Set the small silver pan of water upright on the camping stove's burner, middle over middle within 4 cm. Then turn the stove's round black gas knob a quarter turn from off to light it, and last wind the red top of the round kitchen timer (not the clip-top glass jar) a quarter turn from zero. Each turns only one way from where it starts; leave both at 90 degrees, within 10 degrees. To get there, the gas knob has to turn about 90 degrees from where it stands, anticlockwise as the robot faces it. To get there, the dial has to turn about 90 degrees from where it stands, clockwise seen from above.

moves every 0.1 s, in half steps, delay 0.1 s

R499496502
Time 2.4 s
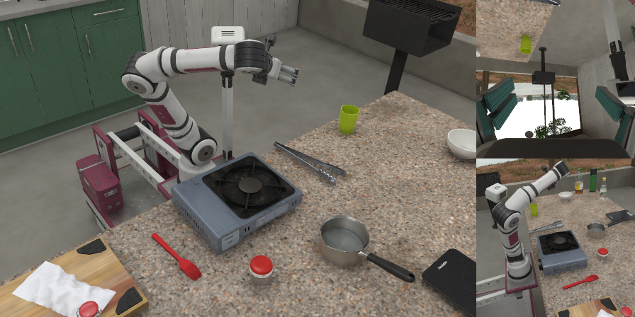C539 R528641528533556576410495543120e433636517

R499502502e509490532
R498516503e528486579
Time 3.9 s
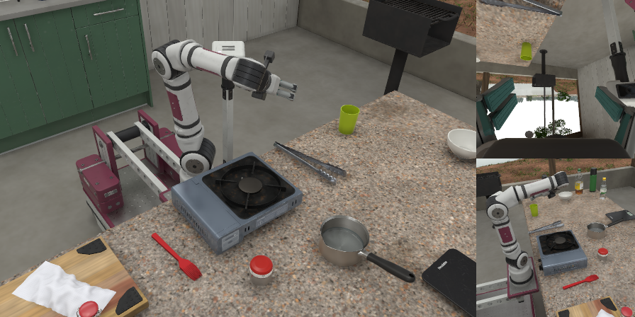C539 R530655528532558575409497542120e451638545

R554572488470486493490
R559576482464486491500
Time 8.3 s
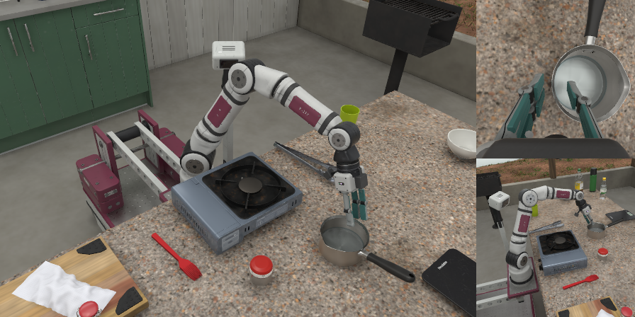C539 R588722459521590463427489433038e509648538

R506528489
R502512494
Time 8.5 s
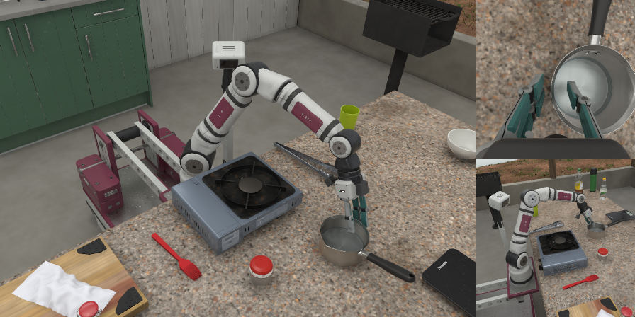C539 R590727457521590463427489433038e512650536

R498502499500500500497
R497494500500500500497
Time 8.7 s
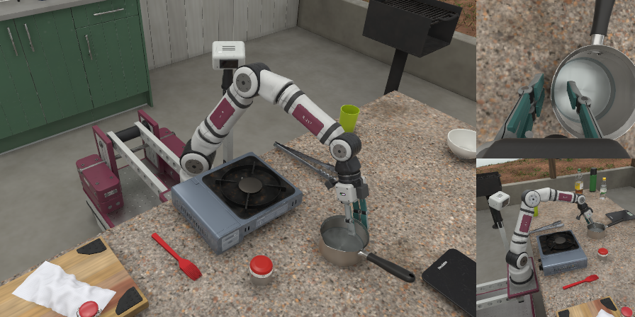C539 R590728457521590463427489433038e512650536

R499494502500500500465
hold
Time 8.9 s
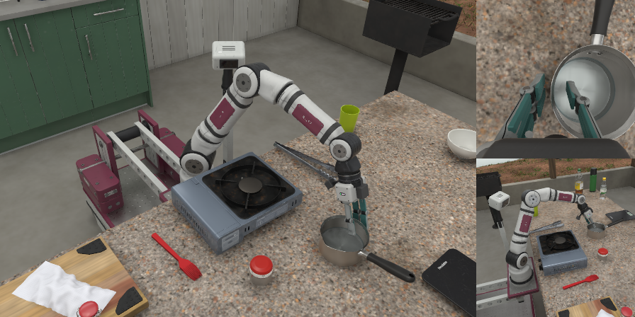C539 R590728457521591463427489432032e512650536

hold
hold
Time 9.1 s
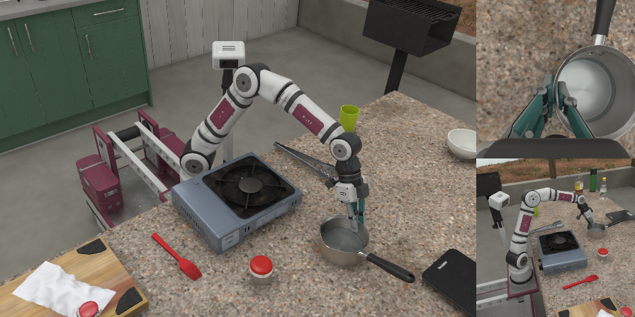C539 R590728457521591463427489432006e512650536

hold
hold
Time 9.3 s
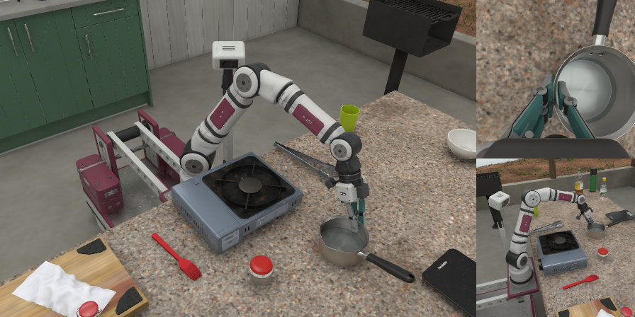C539 R590728457521591463427489432006e513650536

R496478499
R496458499
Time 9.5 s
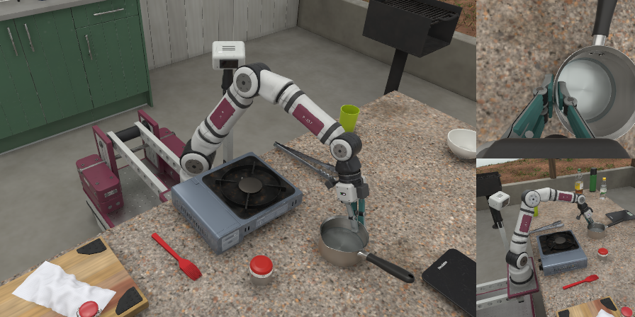C539 R590728457521591463427489432006e513650536

R493440502
R491432508
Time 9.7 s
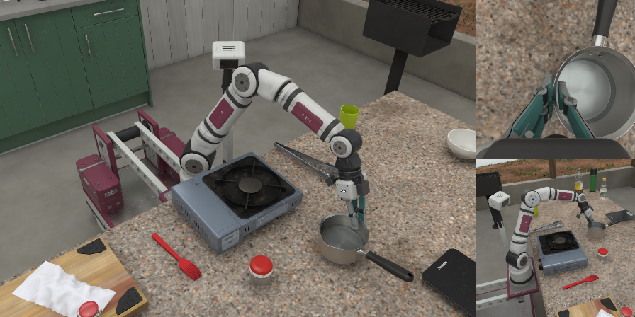C539 R589722457521591464427490433006e510649536

R487436510
R487450508
